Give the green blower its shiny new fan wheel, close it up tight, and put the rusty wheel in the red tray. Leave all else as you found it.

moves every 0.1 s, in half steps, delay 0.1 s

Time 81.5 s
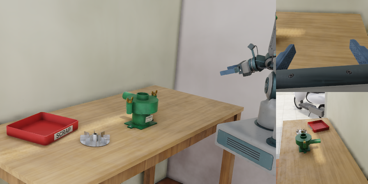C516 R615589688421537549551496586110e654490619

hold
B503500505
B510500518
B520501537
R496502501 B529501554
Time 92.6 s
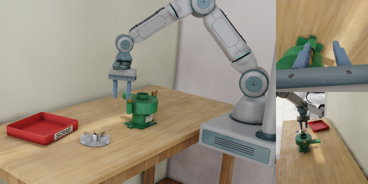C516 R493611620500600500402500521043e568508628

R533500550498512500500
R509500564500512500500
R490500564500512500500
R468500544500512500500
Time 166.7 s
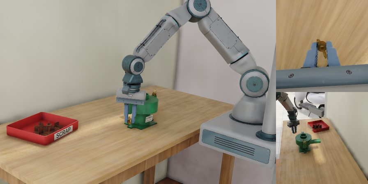C516 R501625597499600500401499516017e563512627

R498422565500484498500
R497424569500484498500
R497432576500482500500
R497444578500482500500e534488535
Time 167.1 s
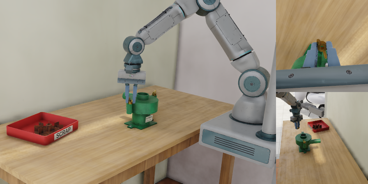C516 R501609610500600500400500504017e573506634

R497476567500486500500
R498508549500490500500
R498518526500494500500
R500508508
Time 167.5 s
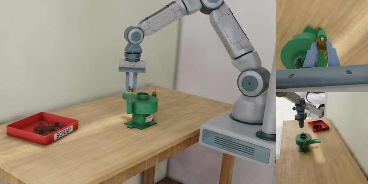C516 R501603624500600499400500493017e578505640

hold
hold
R500526500
R500546498
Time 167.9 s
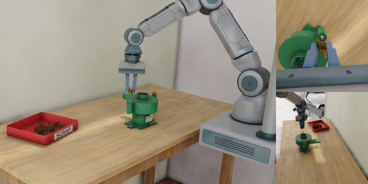C516 R501604625500600500400500492017e577505640

R500546498
R500526498
R500516500502500500500
R500512500
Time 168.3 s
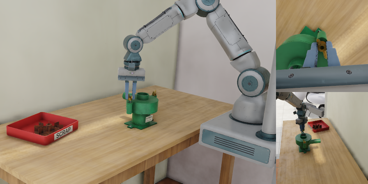C516 R501612624500600500400500492017e574508641

R500508500
R500504500500506500500
R500504500500546500500
R500504500500588500500e498494477
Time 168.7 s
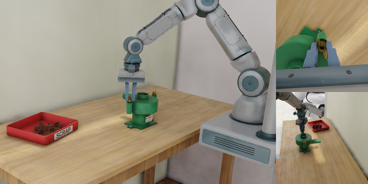C516 R501613624500600500400500494017e573508641

R500504500500614500500
R500504500500620500500
R500504498500620500500
R500504498500612500500
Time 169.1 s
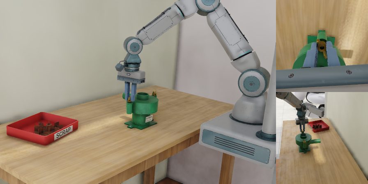C516 R501613624500600500420500560017e573506635

R500498498500574500500
R500494498e503492480
R500492498e503494486
hold
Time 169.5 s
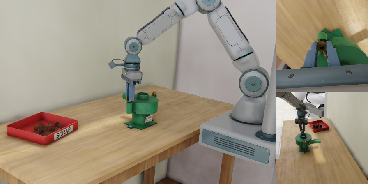C516 R501613624500600500461500592017e573504629

hold
hold
R500492498500500500527
hold
hold
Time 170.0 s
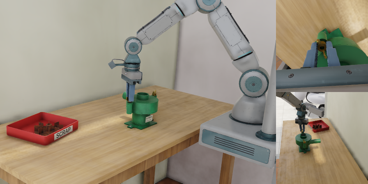C516 R501613624500600500461500592025e573504628

hold
R497496505
R489490510
R472488514500498500500
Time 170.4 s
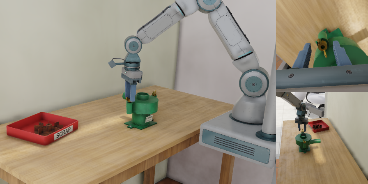C516 R500612624500600500461500592044e573504628

R450494512500492500500
R450500520500486500500
R470502536500484500500
R505500547500484502500
